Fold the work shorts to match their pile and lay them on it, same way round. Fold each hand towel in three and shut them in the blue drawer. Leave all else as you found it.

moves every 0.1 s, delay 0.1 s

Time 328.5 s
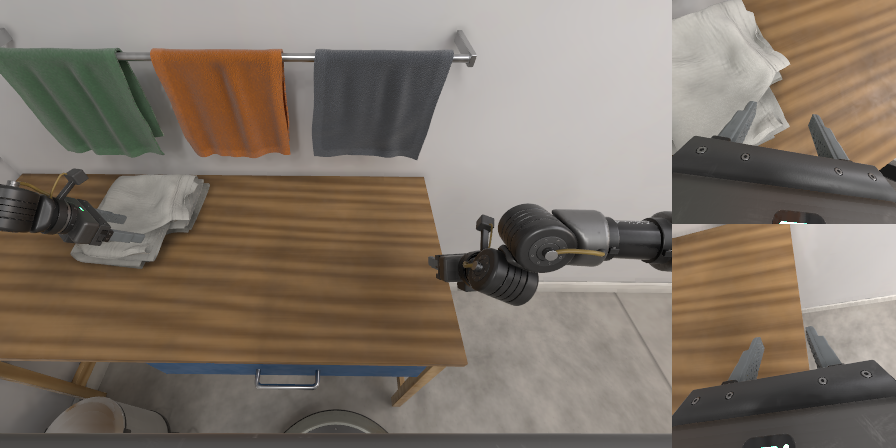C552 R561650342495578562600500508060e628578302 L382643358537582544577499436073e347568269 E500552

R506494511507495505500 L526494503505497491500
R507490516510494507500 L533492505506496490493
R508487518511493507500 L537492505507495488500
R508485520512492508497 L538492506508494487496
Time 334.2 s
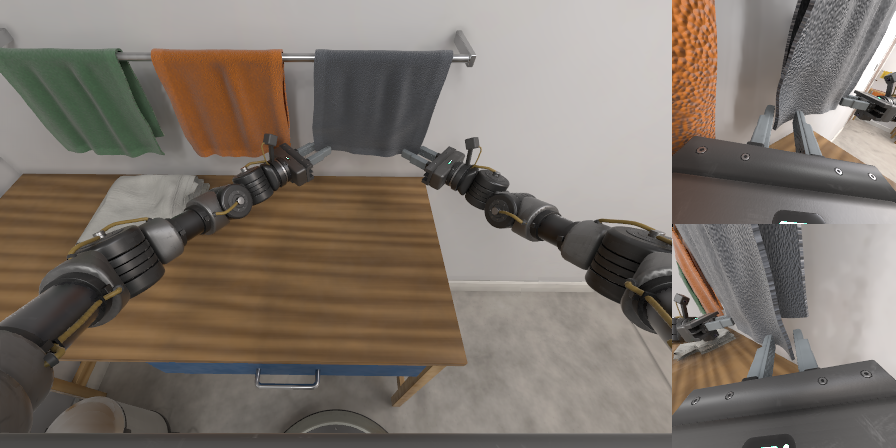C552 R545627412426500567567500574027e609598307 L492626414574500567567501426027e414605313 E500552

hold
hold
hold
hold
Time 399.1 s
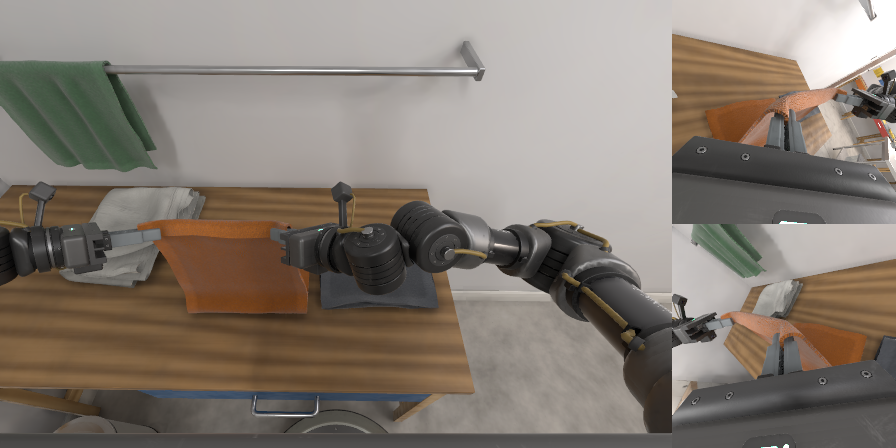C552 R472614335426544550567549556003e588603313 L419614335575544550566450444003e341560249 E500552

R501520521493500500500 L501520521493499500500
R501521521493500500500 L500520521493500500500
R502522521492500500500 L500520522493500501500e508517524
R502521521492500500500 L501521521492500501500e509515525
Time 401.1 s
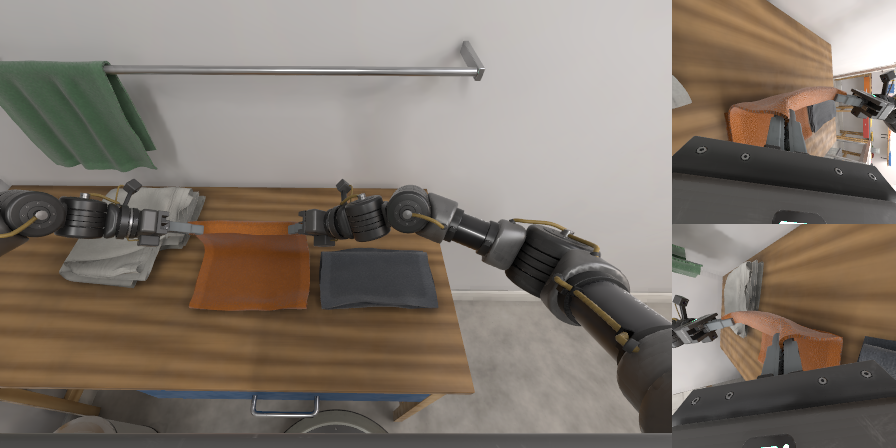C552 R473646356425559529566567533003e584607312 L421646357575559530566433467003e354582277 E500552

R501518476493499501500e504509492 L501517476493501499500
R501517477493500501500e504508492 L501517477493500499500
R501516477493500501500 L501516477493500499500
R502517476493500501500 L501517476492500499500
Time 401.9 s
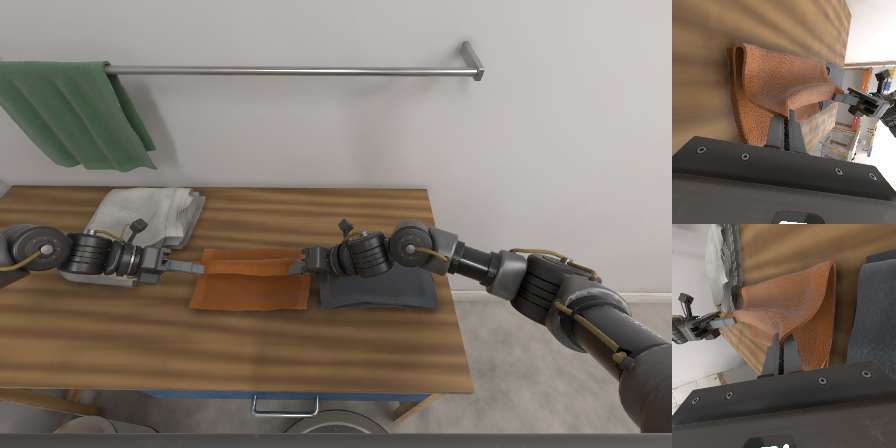C552 R474660337423562517564574520003e587615303 L421660338577562517564426480003e353585271 E500552

R501517476493499501500 L501517476493501499500
R501516477493500501500 L501516478493500499500
R501513481494500501500 L501514481494500499500
R501510486495500501500 L501510486495500500500
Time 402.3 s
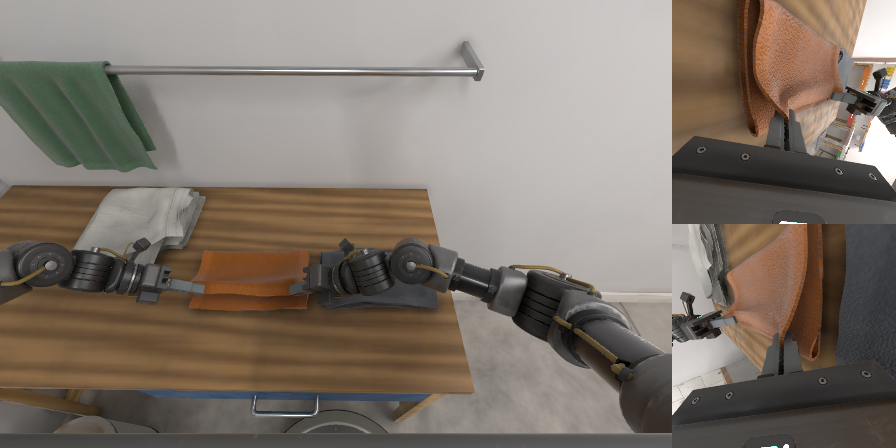C552 R474667328422562511563576513003e587620299 L422667328578562511563423487003e353587269 E500552

R501505493 L501505492
hold
hold
hold
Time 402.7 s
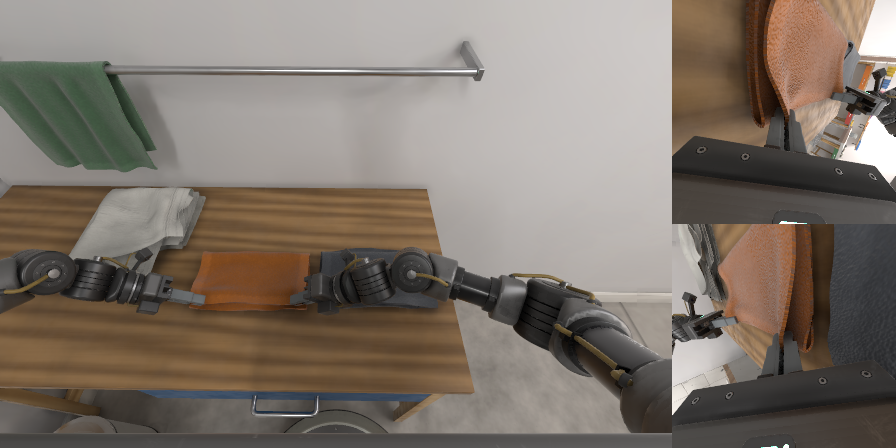C552 R475669325422562509563577511003e588620298 L422669325578563509563423489003e353588269 E500552

hold
hold
L499500501
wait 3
R500500499 L501500499
R500500497e501498502 L501500497
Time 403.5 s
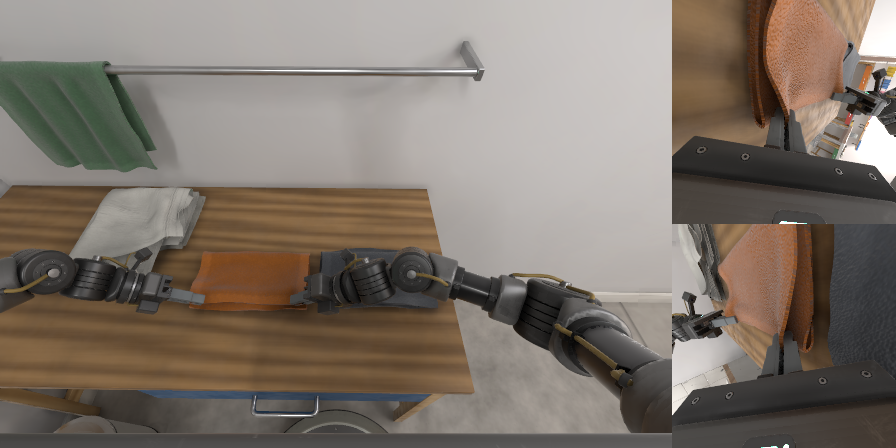C552 R475669325422562509563577511003e588620298 L422669326578563509563423489003e353588269 E500552

R500500494500500499519 L501500494500500499519
R501498496 L500498495
R500497497 L500497497
hold
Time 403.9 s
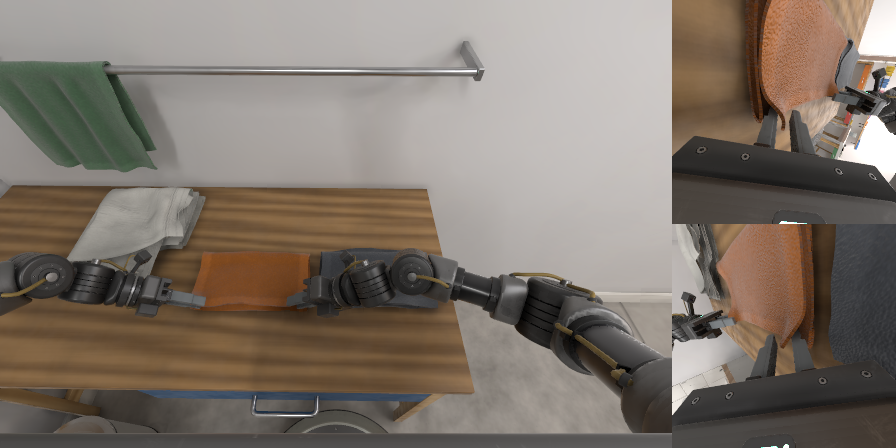C552 R475668324423563509563577511022e588620299 L422668324578562509562423489022e352587268 E500552

L500499500
hold
R502500500 L499499500
R509499500 L491499500
R518499500 L483499500
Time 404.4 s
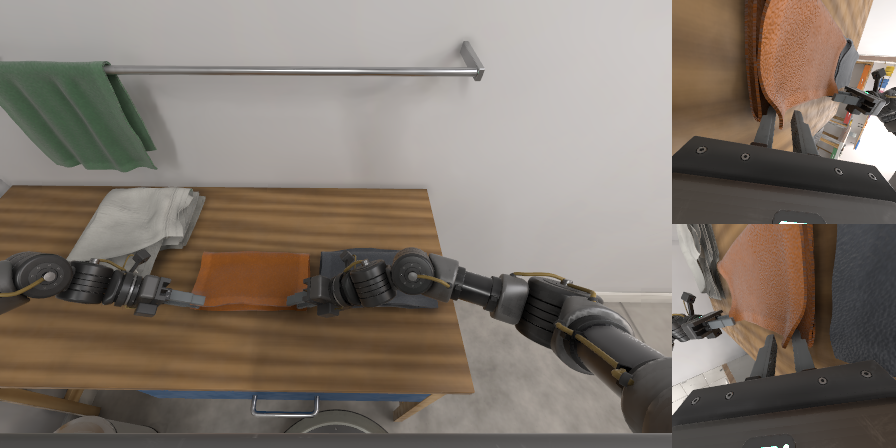C552 R476668324423563509563577511022e589619298 L421668324578562509562423489022e352587268 E500552

R521499500 L479499500
R520498500 L481498500
R517497500 L483497500e496491499
R515495500502501500504 L485495500501500501504
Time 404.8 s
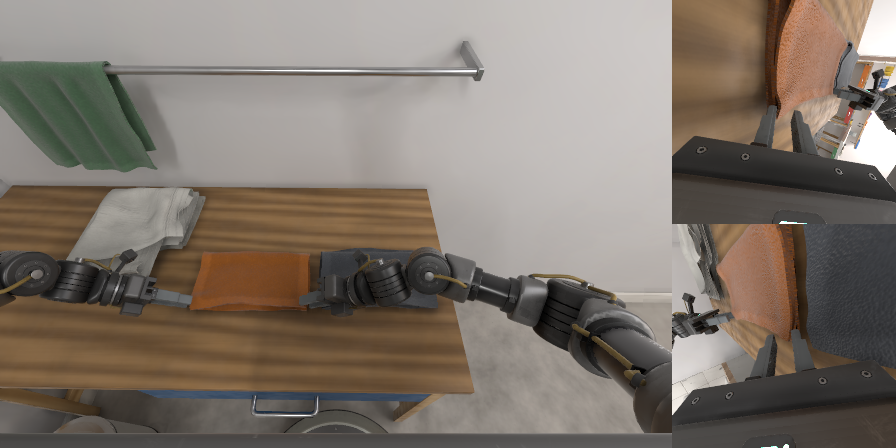C552 R484667324423563509563577511022e596618297 L413667324578562509562423489022e351584267 E500552

R512492501503501499500 L487493501503500501500
R512489501504500499506 L489489501504500501506
R511485502504500499500 L490485501505500501500
R510482502504500499500 L491481502505500502500
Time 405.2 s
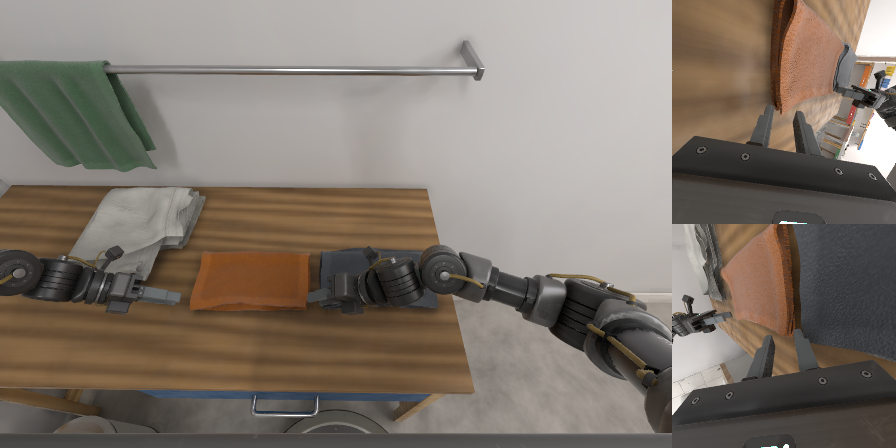C552 R489663324423563513564575514028e601616296 L408663325577563512564424485028e348580264 E500552

R507478502504500498500 L493478502504499502500
R506478502504500498500 L495478502504499501500
R503485501503500499500 L497485501
R501494500501500500503 L498494500501500500503
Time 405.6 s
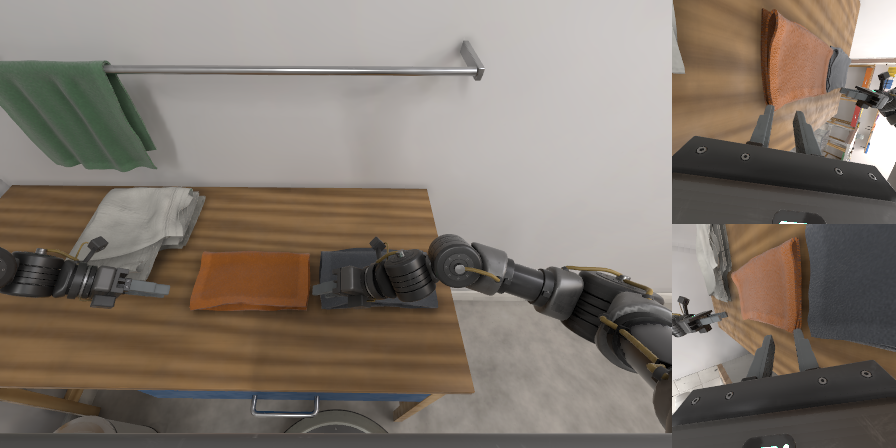C552 R491655325425564516566573518028e604613298 L406655325576563516565427482028e345574261 E500552

hold
L500500501
hold
hold
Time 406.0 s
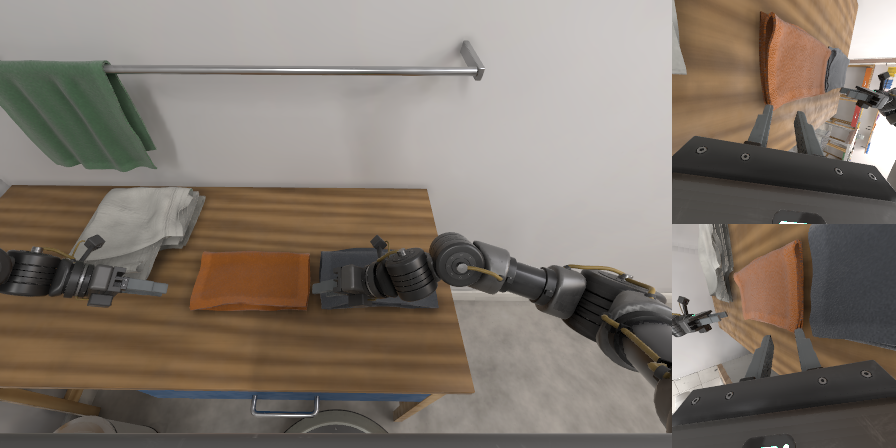C552 R491655325425564516566573518031e604613298 L406655325576563516565426482031e345574260 E500552

hold
E506499
E524499
E553498
E586498
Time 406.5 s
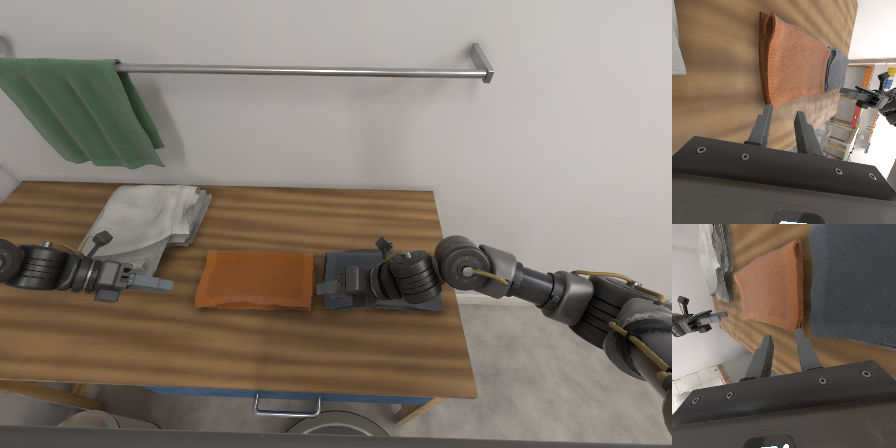C552 R498655325426564522567573513031e609613289 L413655332577563510564426477031e348574272 E504552

E616497
E641497
E658496
E666496
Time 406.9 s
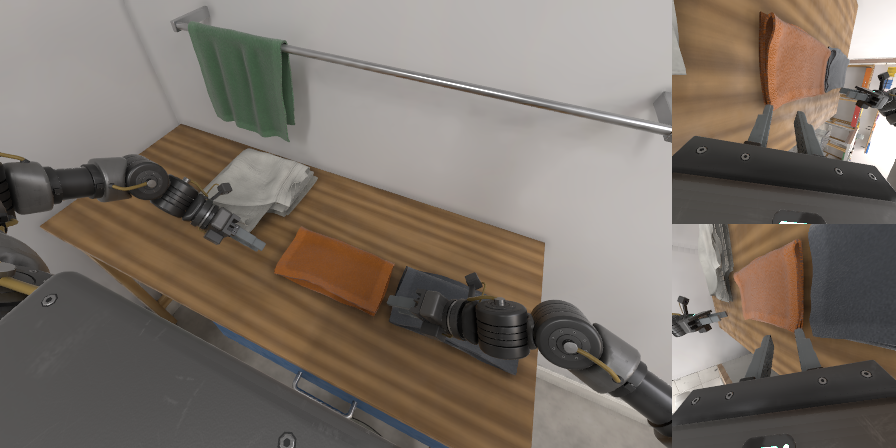C551 R545655313447564556564573477031e623613226 L475655362571563470543426448031e389575343 E535551

E663496
E651497
E632497
E604498
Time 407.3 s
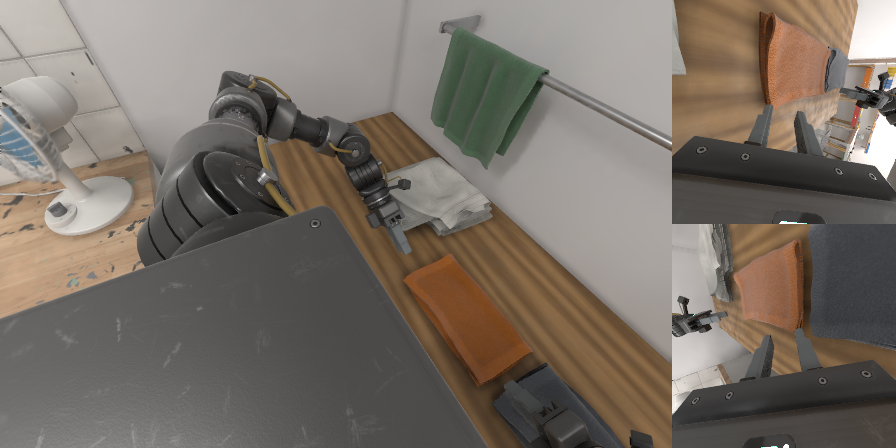C550 R585655269492564576537573443031e594613153 L559655350539563433503426432031e479575387 E572550

E570498
hold
hold
hold
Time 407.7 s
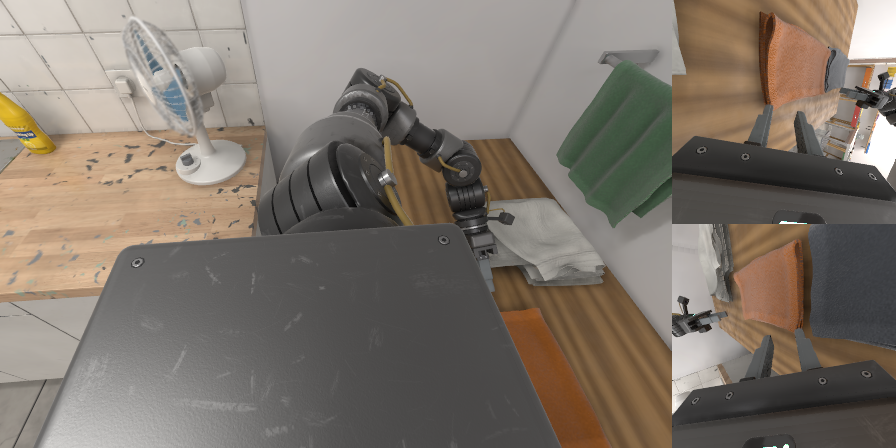C550 R591655247510564576523573436031e573613132 L585655332522563426487426434031e516575387 E586550

hold
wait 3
E494501
E475501
E447502
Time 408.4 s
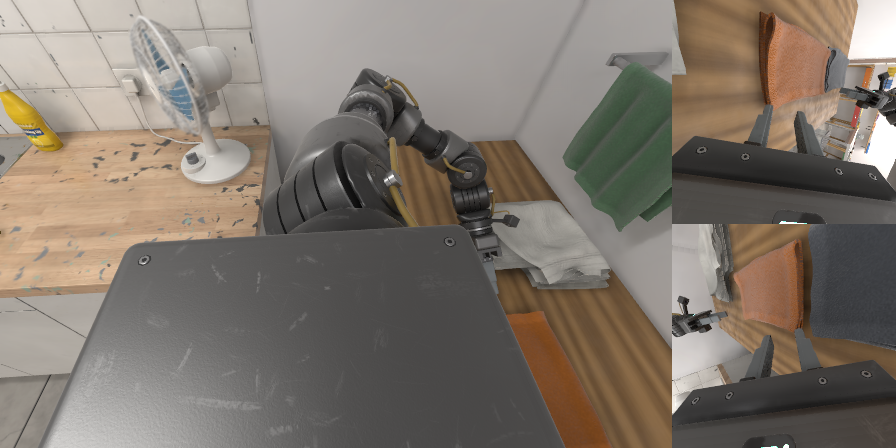C550 R591655249509564576524573436031e575613134 L583655334523563426488426433031e513575388 E585550

E414502
E384503
E358503
E341504
